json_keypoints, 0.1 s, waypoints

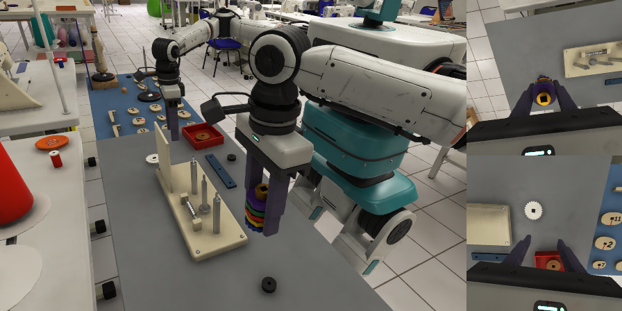R 462 -343 76, 0 0 -100, -11 -99 0, 70. L 464 211 190, 0 1 -100, 0 -100 -1, 50. Base. Camera 673 502 532, -39 -75 -54, -90 44 4
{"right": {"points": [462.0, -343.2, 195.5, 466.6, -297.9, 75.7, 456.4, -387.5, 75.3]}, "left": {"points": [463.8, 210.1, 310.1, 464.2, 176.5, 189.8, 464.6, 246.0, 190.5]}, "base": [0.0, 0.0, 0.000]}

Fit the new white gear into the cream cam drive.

{"right": {"points": [510.1, -327.8, 195.5, 516.5, -282.6, 75.7, 504.7, -372.0, 75.3]}, "left": {"points": [463.8, 210.0, 310.9, 464.3, 180.5, 190.8, 463.8, 240.6, 191.1]}, "base": [-0.3, 0.0, 0.000]}
